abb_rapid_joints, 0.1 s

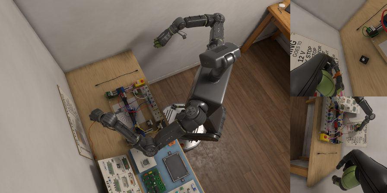R joints 34 81 -27 127 96 -47 -65, 440 -252 225, 67 0 -74, 0 100 0, 10, tips 15 29 124, 15 64 125, 6 44 74, -10 41 66, -21 39 59. L joints 48 48 -15 88 53 -85 -24, 571 413 204, 14 26 -96, -88 47 0, 2, tips 18 -35 106, 19 -57 108, 6 -45 63, -10 -43 56, -22 -41 51. Torso joints 457. Base. Camera 209 638 1424, 11 -37 -92, -93 -37 3
T_ROB_R: MoveAbsJ [34.0,80.9,-26.7,126.9,95.5,-47.1,-65.4], vmax, fine, tool0;
T_ROB_R: g_MoveTo 9.7;
T_ROB_R: Set_thumb [15.4,29.1,123.9];
T_ROB_R: Set_index [15.5,64.2,125.1];
T_ROB_R: Set_middle [6.3,43.5,74.2];
T_ROB_R: Set_ring [-9.6,40.6,65.7];
T_ROB_R: Set_little [-21.0,38.7,59.2];
T_ROB_L: MoveAbsJ [48.0,48.3,-14.8,88.3,52.9,-85.1,-23.9], vmax, fine, tool0;
T_ROB_L: g_MoveTo 1.5;
T_ROB_L: Set_thumb [17.5,-34.6,106.4];
T_ROB_L: Set_index [19.2,-57.3,108.0];
T_ROB_L: Set_middle [6.3,-44.8,63.1];
T_ROB_L: Set_ring [-10.1,-42.7,56.4];
T_ROB_L: Set_little [-22.0,-41.4,51.5];
Set_torso [457.4];
Set_base [0.0,0.0,0.0];

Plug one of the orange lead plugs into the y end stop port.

T_ROB_R: g_MoveTo 10.1;
T_ROB_R: Set_thumb [15.7,28.7,124.1];
T_ROB_R: Set_index [14.5,64.1,125.8];
T_ROB_R: Set_middle [6.3,43.6,74.4];
T_ROB_R: Set_ring [-9.7,40.6,65.8];
T_ROB_R: Set_little [-20.7,38.7,59.2];
T_ROB_L: MoveAbsJ [50.9,51.1,-14.9,90.8,52.1,-87.0,-25.6], vmax, fine, tool0;
T_ROB_L: g_MoveTo 0.4;
T_ROB_L: Set_thumb [18.4,-40.4,104.2];
T_ROB_L: Set_index [20.0,-51.3,104.8];
T_ROB_L: Set_middle [6.2,-45.0,63.4];
T_ROB_L: Set_ring [-10.3,-42.5,56.4];
T_ROB_L: Set_little [-21.6,-41.5,51.5];
Set_base [0.1,0.1,0.0];
